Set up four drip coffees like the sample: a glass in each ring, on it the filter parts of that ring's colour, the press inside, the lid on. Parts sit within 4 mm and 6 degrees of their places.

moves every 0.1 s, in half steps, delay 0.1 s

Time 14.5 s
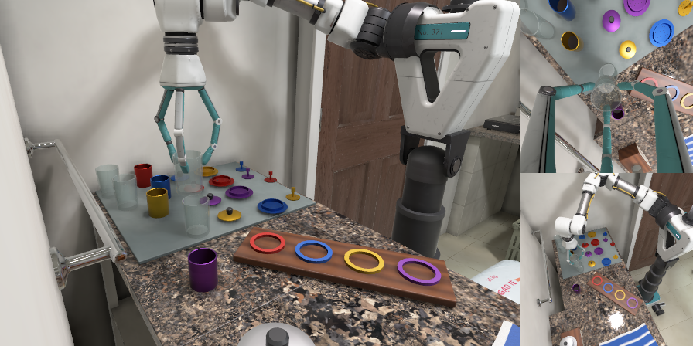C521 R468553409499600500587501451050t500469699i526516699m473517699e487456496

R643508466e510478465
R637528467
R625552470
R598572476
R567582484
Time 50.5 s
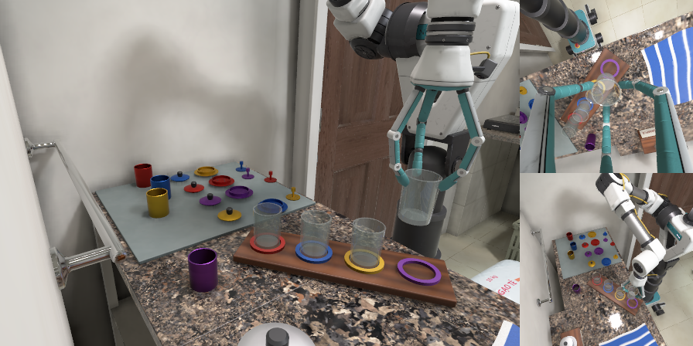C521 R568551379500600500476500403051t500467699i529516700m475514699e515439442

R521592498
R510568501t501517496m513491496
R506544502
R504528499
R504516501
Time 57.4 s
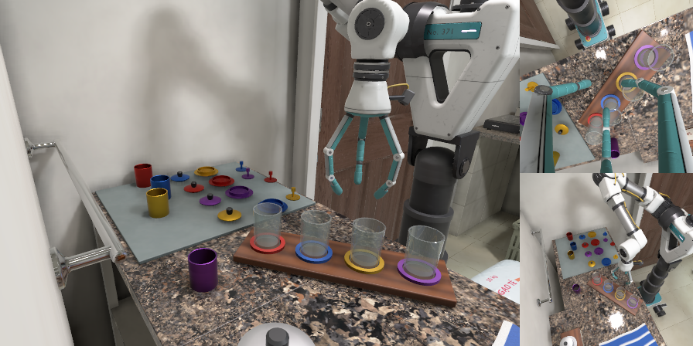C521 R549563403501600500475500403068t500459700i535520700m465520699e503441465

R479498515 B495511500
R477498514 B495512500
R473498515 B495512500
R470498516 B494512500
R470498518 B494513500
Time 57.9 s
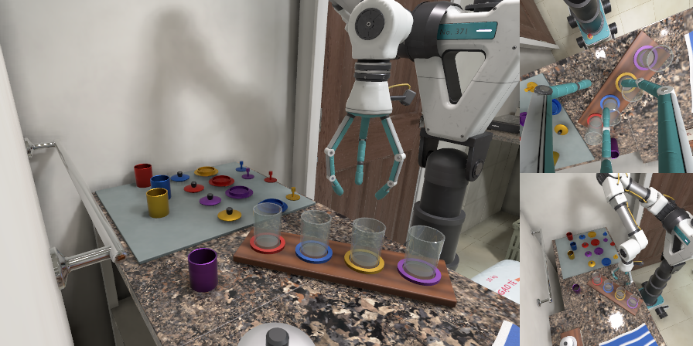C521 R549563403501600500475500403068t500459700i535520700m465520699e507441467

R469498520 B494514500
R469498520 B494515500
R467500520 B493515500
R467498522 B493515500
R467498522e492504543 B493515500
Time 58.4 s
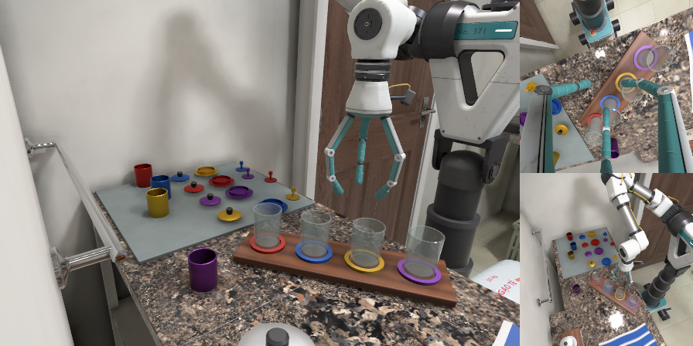C521 R549563403501600500475500403068t500459700i535520700m465520699e512442471

R464498523 B493515500
R463498521 B493515500
R465498521 B493516500
R462498522 B493516500
R465498521 B493516500
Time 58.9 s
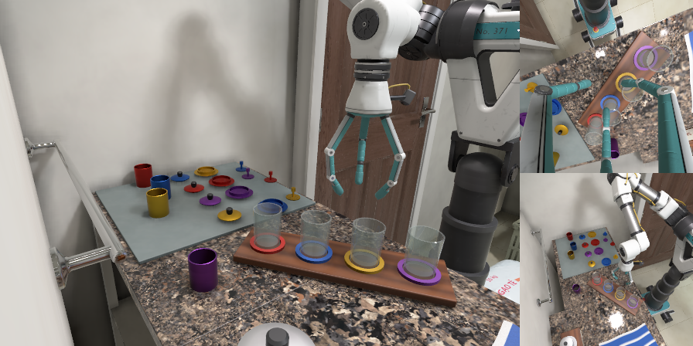C521 R549563403501600500475500403068t500459700i535520700m465520699e518443475

R465498521 B493515500
R465498521 B493515500
R465498521 B494515500
R467498520 B494514500
R468498518e500506535 B494514500
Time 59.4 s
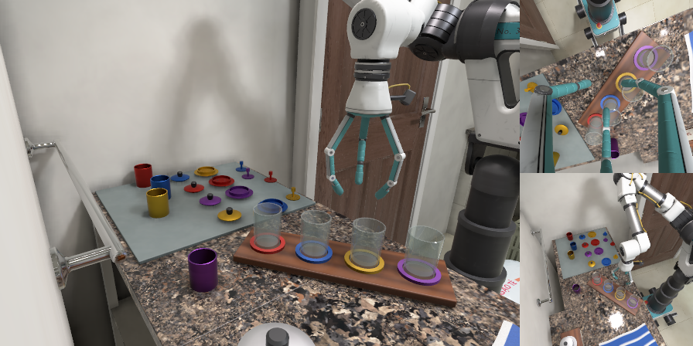C521 R549563403501600499475500403068t500459700i535520700m465520699e525445479

R469498520 B494513500
R471498521 B494513500
R472498517 B494512500
R474498518 B495512500
R475498514 B495511500
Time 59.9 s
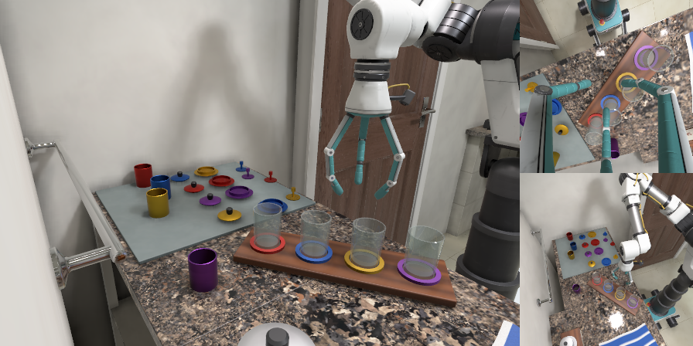C521 R549563403501600500475500403068t500459700i535520700m465520699e531447482

R477498514 B496510500
R480498513 B496509500
R482498511 B496508500
R483498510 B496507500
R487498509 B497506500
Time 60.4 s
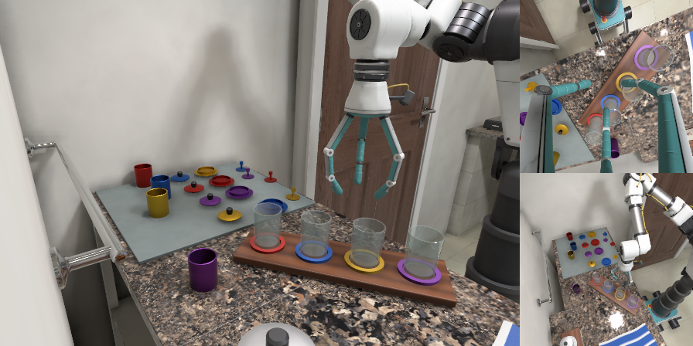C521 R549563403501600500475500403068t500459700i535520700m465520699e536448484

R489498509 B498505500
R492498506 B498504500
R494498505 B499504500
R497498503
hold
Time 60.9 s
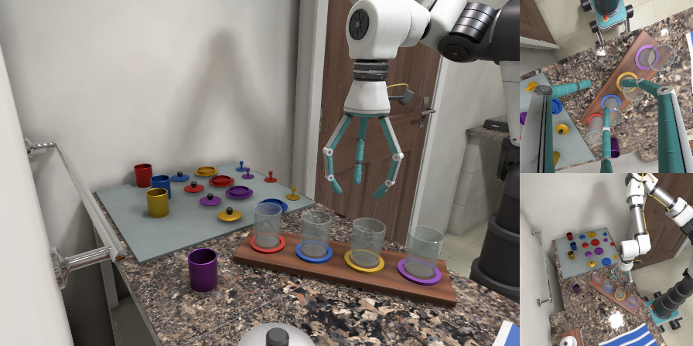C521 R548563403501600500475500403068t500459700i535520700m465520699e539449485

R500498500
hold
hold
hold
hold
R496502507t500495500i505503500m495503500e494524521
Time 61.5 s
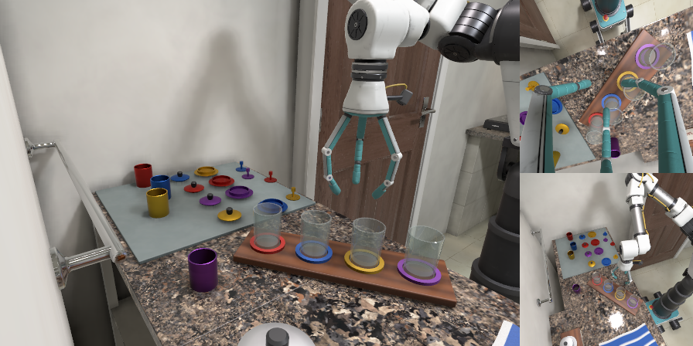C521 R548563403501600500475500403068t500459700i535520700m465520699e539449485

R486508519t500492500i507504500m493504500e488548542
R466520540i506504500e483584572
R445530561e488608601
R427540579e498626616
R415546592e513626622
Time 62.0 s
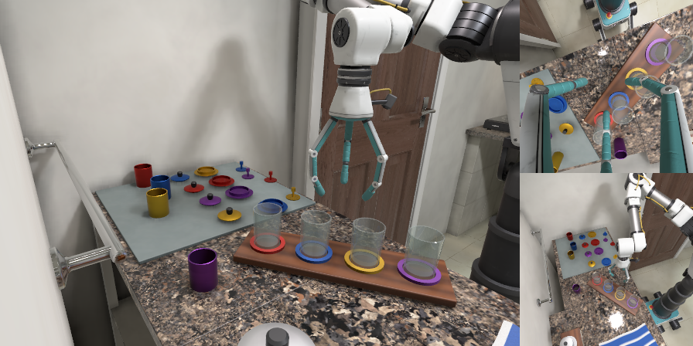C521 R541567410501600499476500403084t500452700i542524700m459524699e537460494

R411550599
R408552602
R410552601501500502500e536566583
R411550599e538556578
R418546591
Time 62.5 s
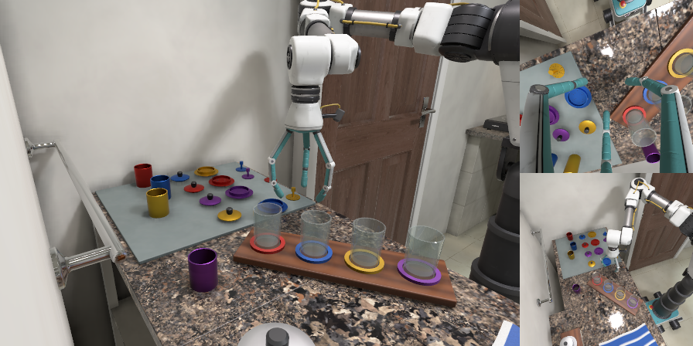C521 R523578430501600499475500403084t500452700i542524700m458524699e541480516

R427540581
R445530561501500502500
R465520542
R483508522
hold
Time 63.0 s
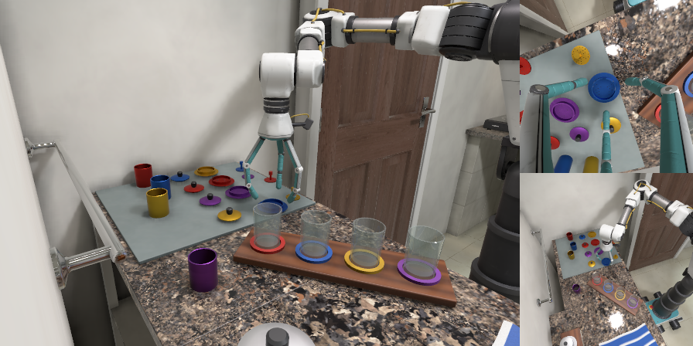C521 R510585445501600500475500403084t500452700i542524700m458524699e546487525

hold
R502498499
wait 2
R502510499
R502522499
R502530499
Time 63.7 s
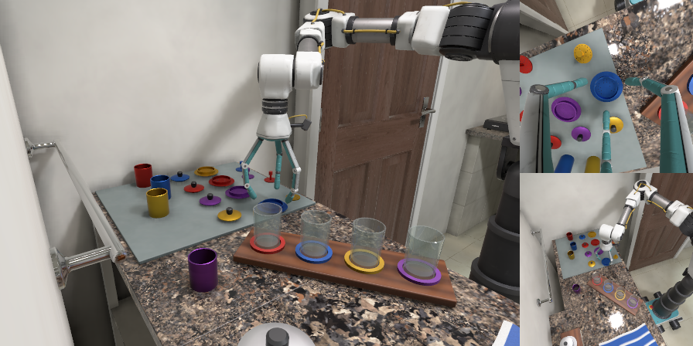C521 R509586445500600500475500403084t500452700i542524700m458524699e546487525

R502530499
R502526499
R502518499
hold
hold
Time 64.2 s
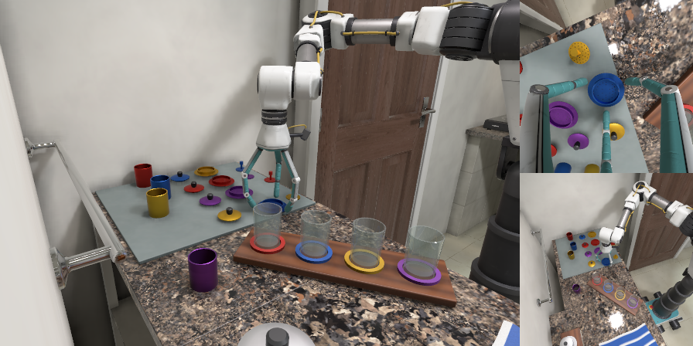C521 R509592445500600500475500403084t500452700i542524700m458524699e545488524

hold
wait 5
Rt500505500i496497500m504498500
hold
Rt500505500i496497500m504497500
Rt500505500i496498500m504497500
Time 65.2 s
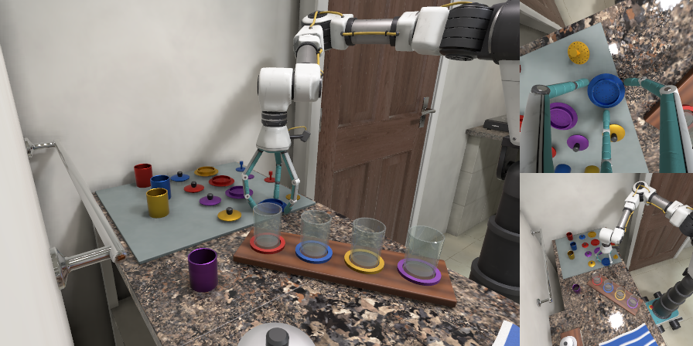C521 R509593445500600500475500403077t500455700i539522700m461523699e545488523

Rt500505500i495498500m504498500
Rt500505500i495498500m504498500
Rt500499500i500500499m504498500
Ri501501500m504498500
Rt500498500m504498500
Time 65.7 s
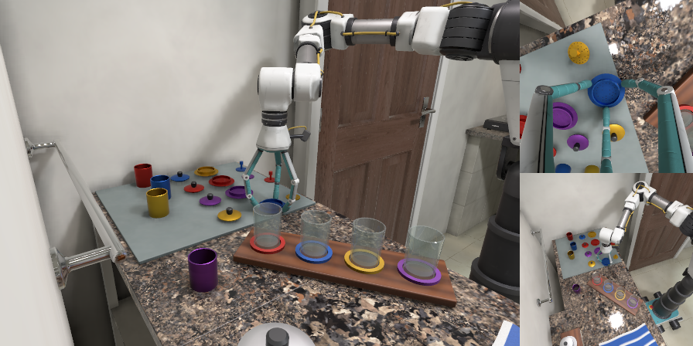C521 R509592445500600500475500403067t500460700i535520699m467519699e545488523

Rm504498500
Rt500501500i499499500m501500500
Rt500506499i493496499m506496499
Rt500510498i488493498m511494498
hold
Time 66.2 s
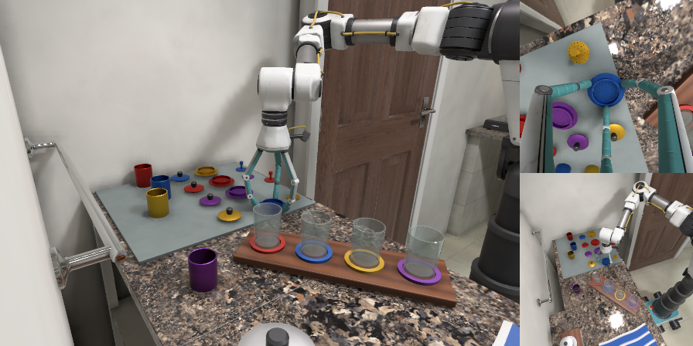C521 R509592445500600500475500403063t500462699i533520699m469518699e545488523

R504496501
R504494501
R504488499
R502480499m510494498
R506466487
R514450467
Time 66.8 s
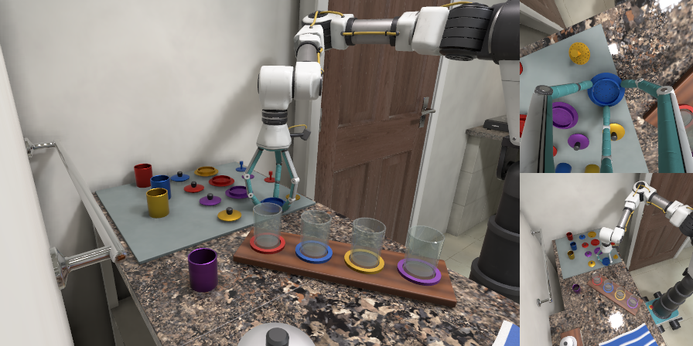C521 R509591445500600500475500403063t500462699i534520699m469518699e546488524

R524436438
R533426414
R540424397
R545426388e461460424
R546428384
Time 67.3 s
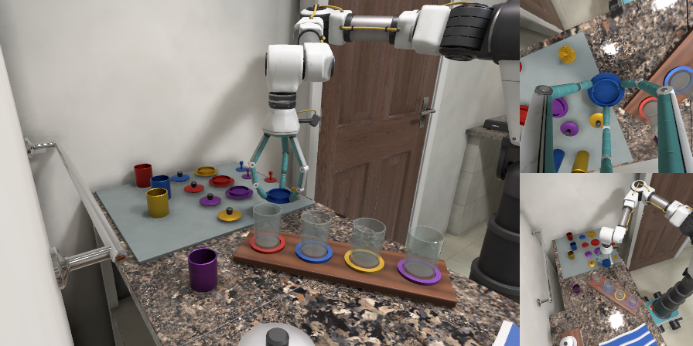C521 R513579433500600500475500403063t500462699i534519699m469518699e541484517

R545430382
R545434382
R547440380e471462398
R545454386e477464400
R543474396
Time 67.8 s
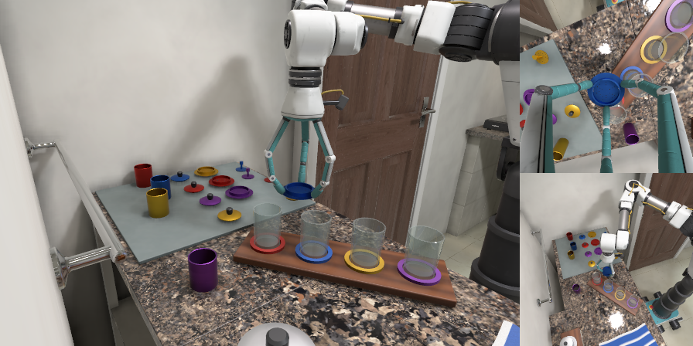C521 R522566409500600500475500403063t500462699i534520699m469518699e534476497

R534494418
R521512448
R512518474
R507518492
R505514497
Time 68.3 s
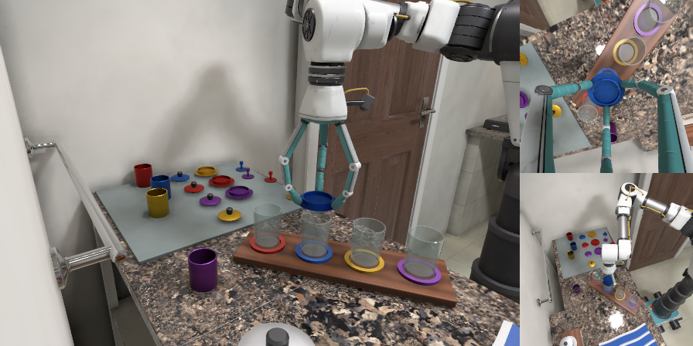C521 R527565393500600501475501403063t500462699i534520699m469518699e531473482

hold
hold
hold
hold
R500506500
R498514499
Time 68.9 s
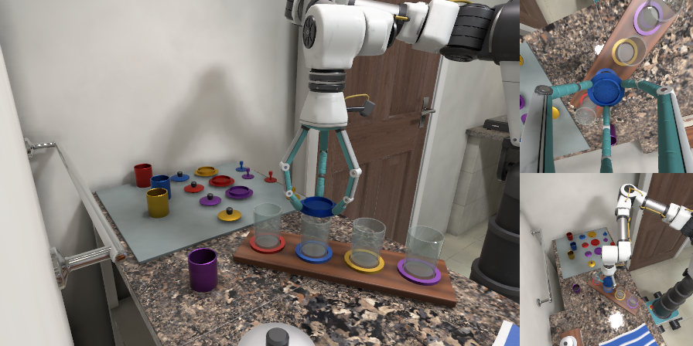C521 R528567393500600500475500403063t500462699i534520699m469518699e530474482

R498520499
R501522498
R502518499
R504512499
R504506499
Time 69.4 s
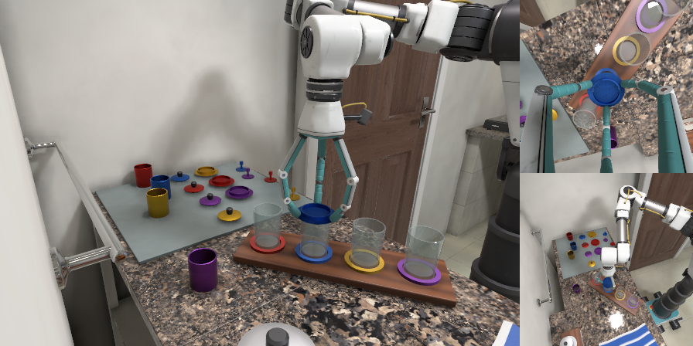C521 R527571393500600500475500403063t500462699i534520699m469518699e530476481

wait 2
Rt500506499
Rt500502500i495497499m505497499
Rt500496500i502501500m497502500
Rt500491500i507504500m491505500
Rt500491501i508505501m489506501
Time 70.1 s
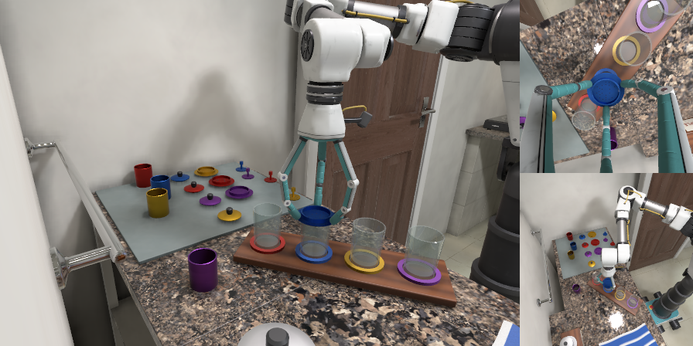C521 R527571392500600500475500403065t500460699i534519699m468518699e530476481

Ri507504501
Ri502501500m497502500
hold
R502494499m501500500
R502484499
R501472502
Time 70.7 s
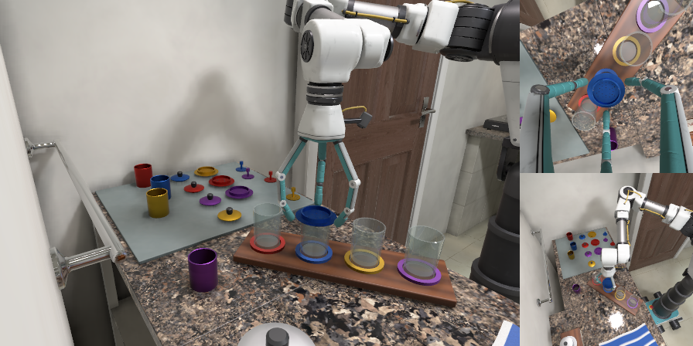C521 R527571393500600500475500403083t500452700i541524699m459524700e530476481

R493456519e507480525
R481446538500498500500
R465458563500488500500
R456478581500474500500
R451500592500462500500
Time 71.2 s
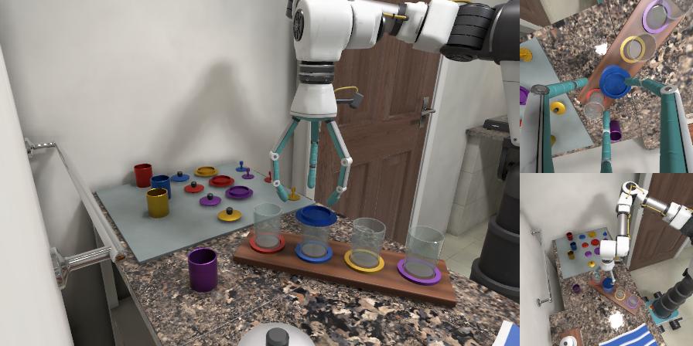C521 R523564399500600500479500402082t500452700i541524699m459524700e531473487

R448510595502456501500e522520583
R447518597502454501500e523522578
R446520595502454501500e526524576
R446522595500454500500e527528572
R446524595499454502500e529528571
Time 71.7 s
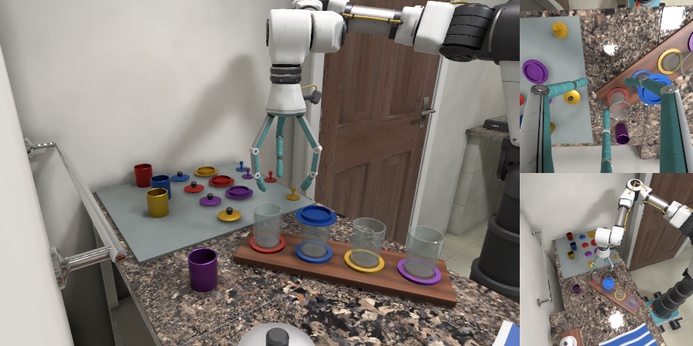C521 R511567419500600500510500400082t500452700i541524699m459524700e536477504

R448524595499452502500e531526567
R448526595501452502500
R447526597502452501500
R447526597502454501500
R446524595502454501500
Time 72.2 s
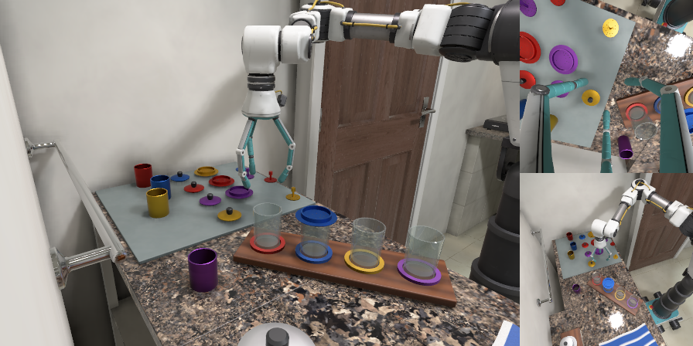C521 R500572439500600500542500409082t500452700i541524699m459524700e542483518

R448524595499452502500
R448524595499452502500
R447524597499452502500
R447524597502454501500e520510525
R446524595502454501500e515506519
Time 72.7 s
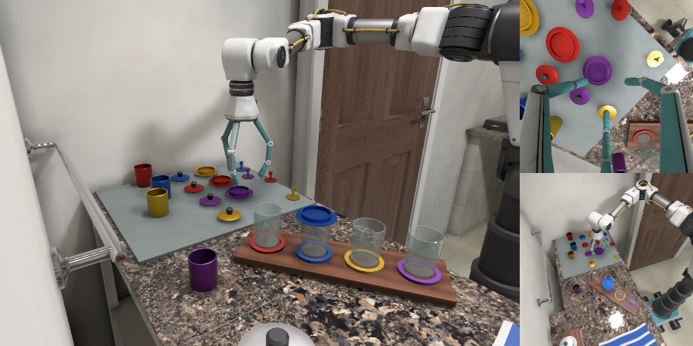C521 R488578459500600499570499429082t500452700i541524699m459524700e548487527

R446524595502454501500e512506516
R448524595501454502500e509508511
R451524592501460502500
R454520587499468502500
R464516567
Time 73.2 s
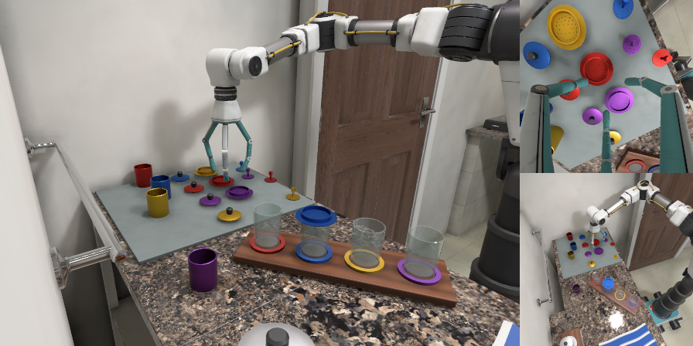C521 R477584479500600500588500453082t500452700i541524699m459524700e550489530

R474510547
R486504525
hold
R501496502502500501500
hold
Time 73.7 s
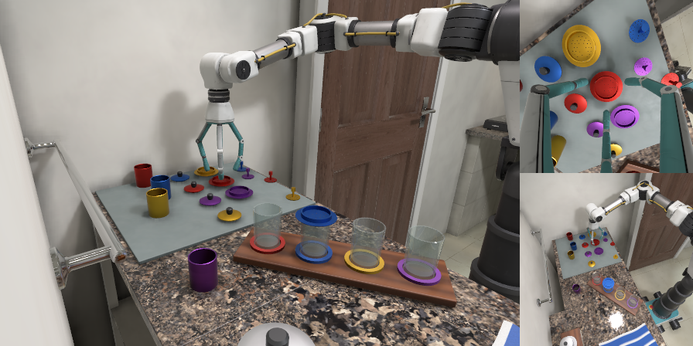C521 R472586487500600499591500459082t500452700i541524699m459524700e551490531

hold
hold
R504508499t500499500i501501500m499501500
R505520497
R505528497500498500500
R504528499
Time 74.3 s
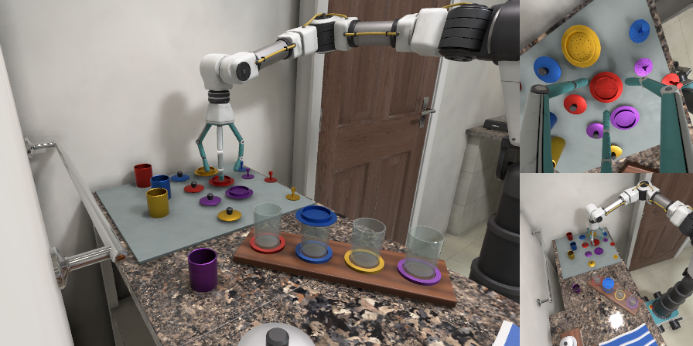C521 R472587487500600500591500459084t500452700i542524699m459524700e550490530

R504524501
R504516501
R502508499
hold
hold
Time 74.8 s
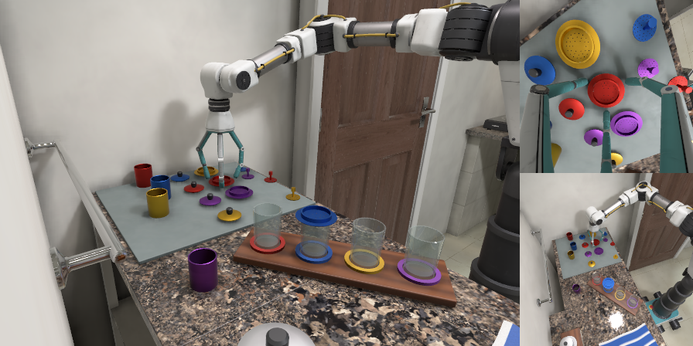C521 R472592487500600500591500459084t500452700i542524699m458524700e550490529

hold
Rt500503500i498499500m502498500
Rt500505500i496497500m504497500
Rt500505500
Rt500505500i496498500m505497500
Rt500505500i496498500m505497500
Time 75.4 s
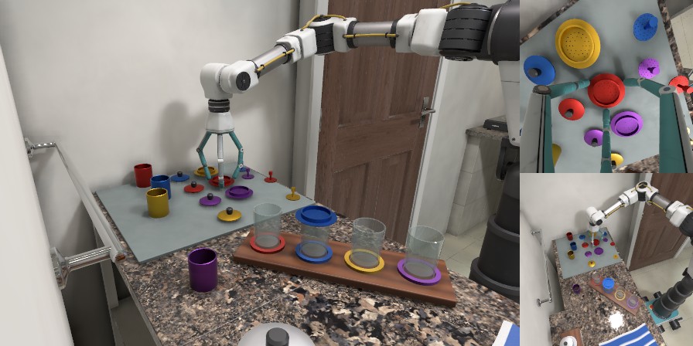C521 R472593486500600500591500459075t500457700i538522699m462522700e549491529

Rt500505500i496498500m505497500
Rt500501500i496498500m501500500
Ri496498500
Ri496498500
Ri496498500
Rt500502499i498499499m502499499
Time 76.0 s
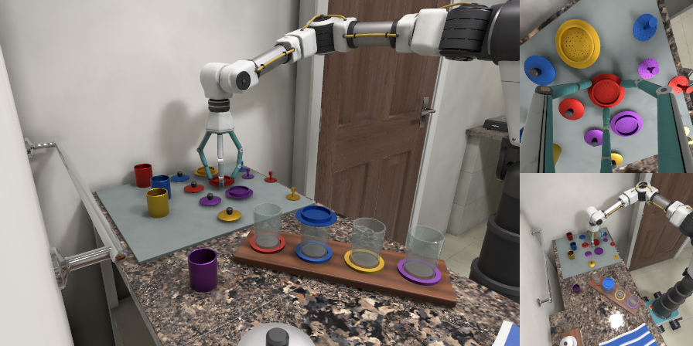C521 R472592486500600500591500459067t500460700i534519700m465520700e549490529

Rt500507499i493496499m508495499
Rt500510498i489493498m512493498
R504496499
R504492499i489494498
R504486499
R506476495
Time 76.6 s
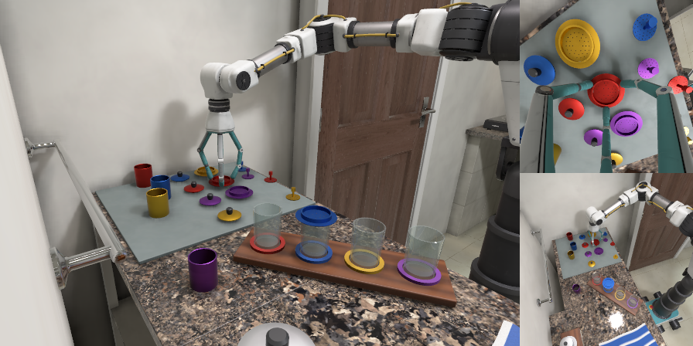C521 R472592486500600500591500459063t500463699i533519699m467519699e550491529

R513462477
R523452450
R533446420
R542448398e484482477
R548450385e479476471
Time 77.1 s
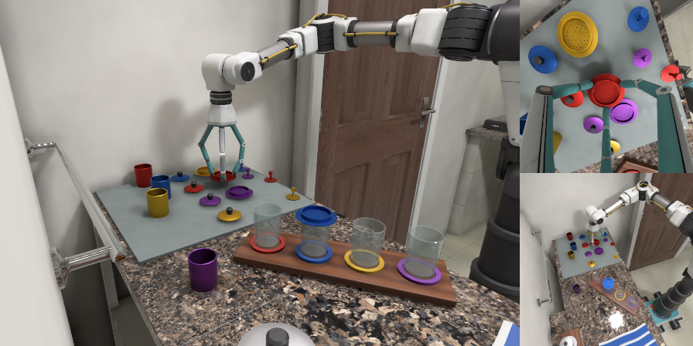C521 R474586480500600500591500459063t500463699i533519699m467519699e550490530

R550454379
R552458378
R553460376
R551460375
R551460375
